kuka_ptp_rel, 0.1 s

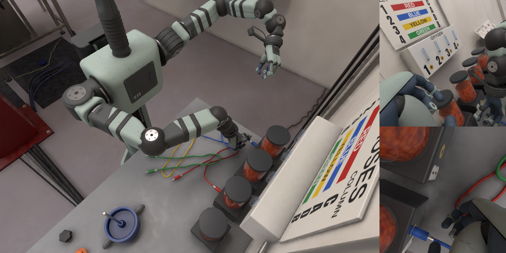R joints 87 -5 91 68 63 16 98, 548 170 62, 51 76 -41, -11 -42 -90, 14, tips 14 21 91, 14 58 91, 6 37 62, -8 33 56. L joints 152 77 46 97 44 -47 -74, 467 303 284, -2 -53 -85, -76 57 -33, 14, tips 14 -21 90, 14 -58 92, 6 -36 63, -8 -34 55. Torso joints 729. Base. Camera 675 -316 861, -38 40 -83, 75 66 -3

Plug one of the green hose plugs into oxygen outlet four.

R: PTP_REL {A1 0.79, A2 -0.15, A3 -0.40, A4 0.06, A5 1.05, A6 -1.18, A7 -1.38}
R: GRIP(14.4)
